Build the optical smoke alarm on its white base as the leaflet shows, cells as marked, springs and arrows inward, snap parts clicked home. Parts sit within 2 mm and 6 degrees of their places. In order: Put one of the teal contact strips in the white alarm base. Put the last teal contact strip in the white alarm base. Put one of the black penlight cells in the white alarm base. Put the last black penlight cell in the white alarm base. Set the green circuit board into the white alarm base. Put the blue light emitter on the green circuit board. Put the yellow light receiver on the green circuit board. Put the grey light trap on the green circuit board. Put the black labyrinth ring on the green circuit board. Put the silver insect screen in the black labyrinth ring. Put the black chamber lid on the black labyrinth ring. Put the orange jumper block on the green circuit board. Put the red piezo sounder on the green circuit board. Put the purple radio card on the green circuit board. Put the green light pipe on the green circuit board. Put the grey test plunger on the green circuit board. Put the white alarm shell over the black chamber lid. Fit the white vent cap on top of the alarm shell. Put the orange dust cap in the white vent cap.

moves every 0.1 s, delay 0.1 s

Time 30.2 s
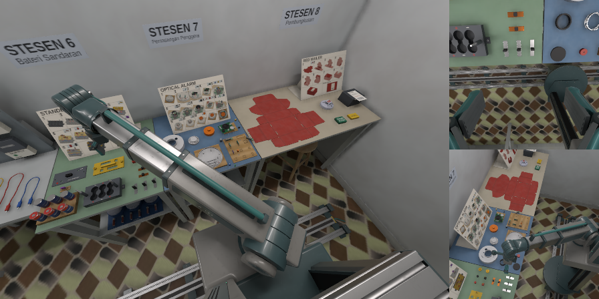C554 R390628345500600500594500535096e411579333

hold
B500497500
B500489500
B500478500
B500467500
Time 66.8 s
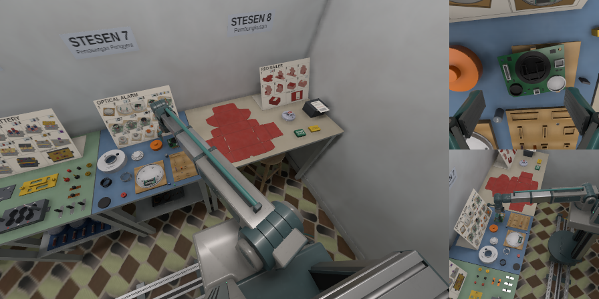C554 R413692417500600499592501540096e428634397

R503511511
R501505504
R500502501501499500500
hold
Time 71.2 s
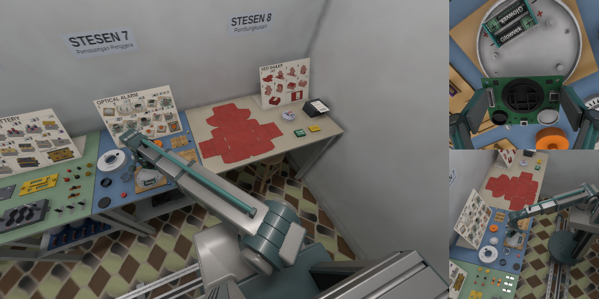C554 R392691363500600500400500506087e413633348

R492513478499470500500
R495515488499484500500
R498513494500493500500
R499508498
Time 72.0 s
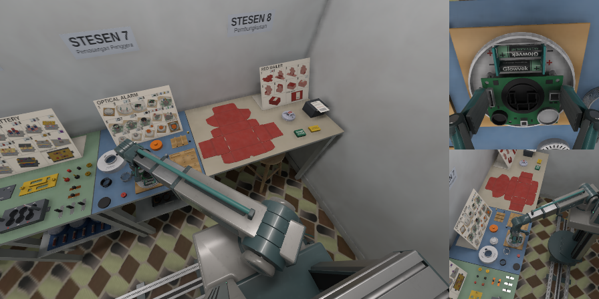C554 R389697354500600500406500465087e410638341

R500501500
R500503500
hold
hold
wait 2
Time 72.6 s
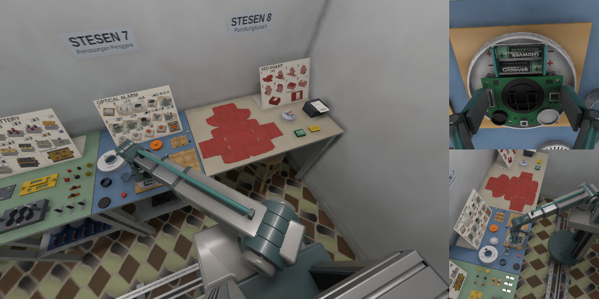C554 R389698354500600500406500465087e410638341

R500501500501500499500
R500502500501500498500
R500503500
R500504500
R500506500500500500500
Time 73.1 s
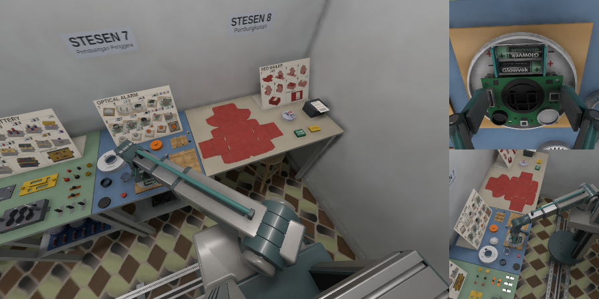C554 R389698354502600501406502465087e409639340

R500507500500500501500
R500507500500500501500
hold
hold
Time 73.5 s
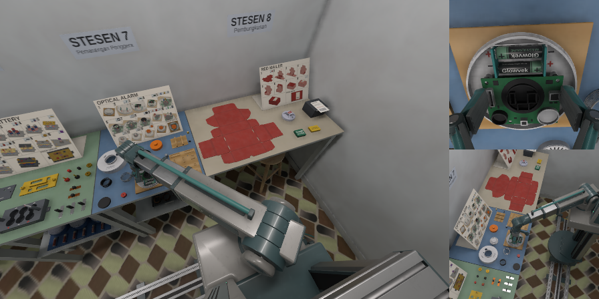C554 R389698354500600501406500465087e410639341

hold
R500504500
R500503500
R500502500
R500502499
hold
R501502500
hold
hold
R500502501
hold
hold
R499502501
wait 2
R499502500
hold
R499502499
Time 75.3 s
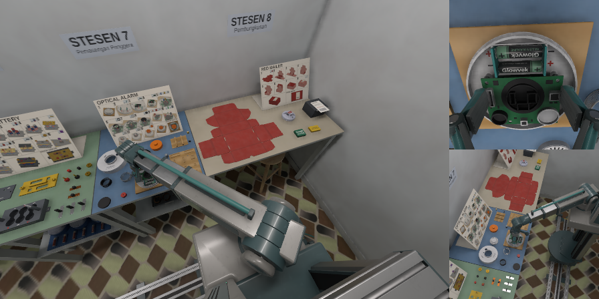C554 R389699354500600500406500465087e410639341

hold
R500502499
hold
hold
R500502500
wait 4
R501502499
hold
hold
R501502500
hold
R501502501
R501502502
R500502502
hold
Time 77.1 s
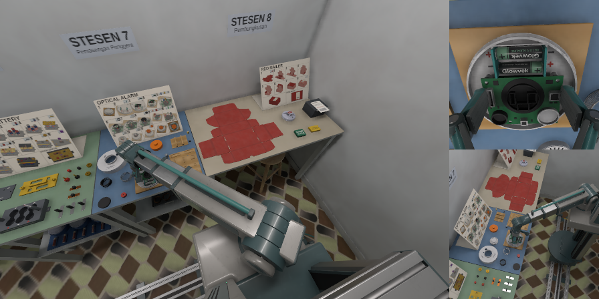C554 R389699354500600500406500465087e410639341

R498501501
hold
R497501500
hold
R497501499
hold
R498502499
R499502499
R500502499
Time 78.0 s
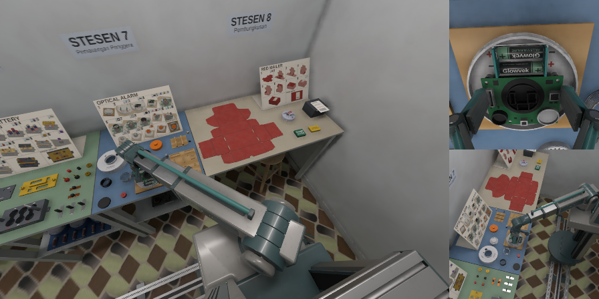C554 R389699354500600500406500465087e410639341

hold
R499502500
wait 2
R498498500
R498495500
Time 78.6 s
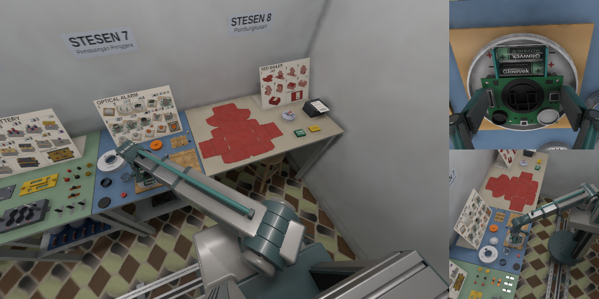C554 R389699354500600500406500465087e410639341

R499494500
hold
hold
hold
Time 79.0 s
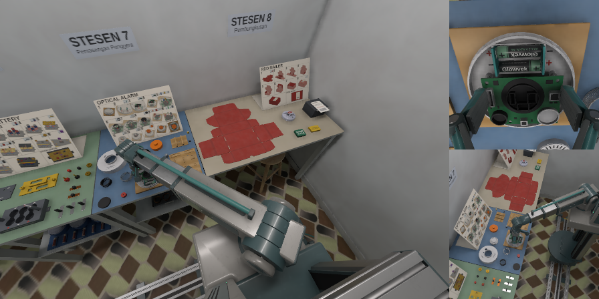C554 R389697354500600500406500465087e410638340

hold
R500501500
R500503501
hold
R500502500
hold
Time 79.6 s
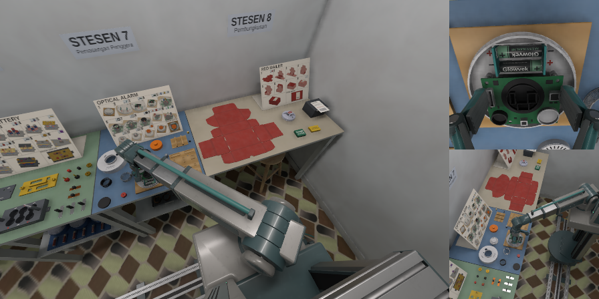C554 R389698354500600500406500465087e410638341

hold
R500501500499500499500
R500502500498500498500
R500503500
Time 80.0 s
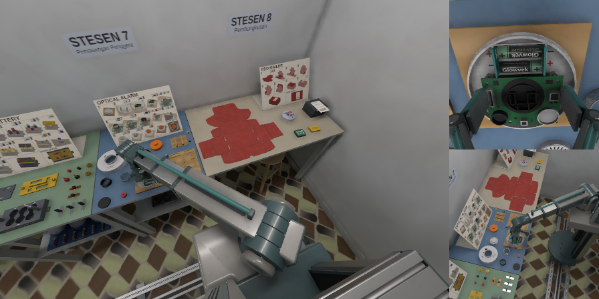C554 R389698354501600500406500465087e410638341

R500504500
R500506500501500501500
R500507500501500502500
hold
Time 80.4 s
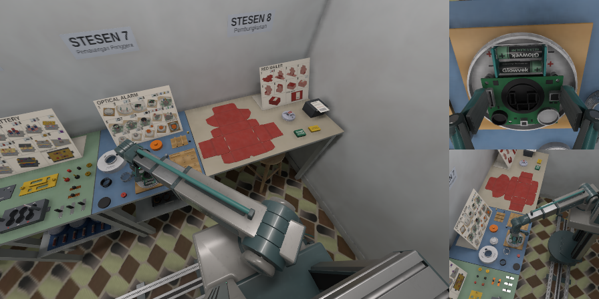C554 R389699354501600499406501465087e410639341

hold
hold
R500504500
R500503500
R500502500
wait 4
R500502501
hold
hold
hold
